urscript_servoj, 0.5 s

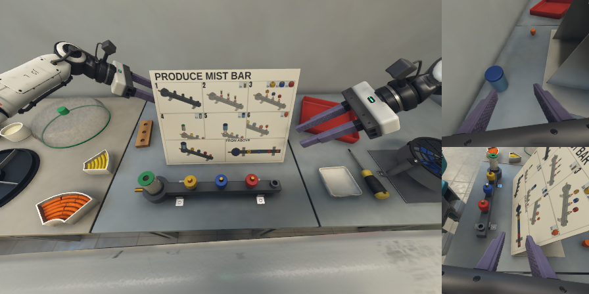R joints 62 83 -59 110 125 -70 118, 406 -255 160, 9 68 -73, 99 -13 0, 45. L joints 80 42 -80 57 -57 62 -67, 667 203 129, 31 -68 -67, -93 -36 -6, 79. Torso joints 374. Base. Head -3 54. Camera 143 -4 484, 59 -3 -81, -5 -100 0
servoj([1.0745, 1.4414, -1.0347, 1.9207, 2.1786, -1.2232, 2.0647]) # right
rq_move(165) # right
servoj([1.3997, 0.7255, -1.3934, 0.9861, -0.9932, 1.0739, -1.1689]) # left
rq_move(97) # left
set_torso([0.374])
set_base([0.000, 0.000, 0.0000])
set_head([-0.0521, 0.9433])

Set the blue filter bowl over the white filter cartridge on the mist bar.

servoj([1.0741, 1.4414, -1.0346, 1.9203, 2.1801, -1.2234, 2.0638]) # right
servoj([1.4529, 0.4854, -1.5004, 0.8524, -1.1557, 0.7369, -0.6780]) # left
set_base([0.000, 0.000, 0.0002])
set_head([-0.0497, 0.9407])
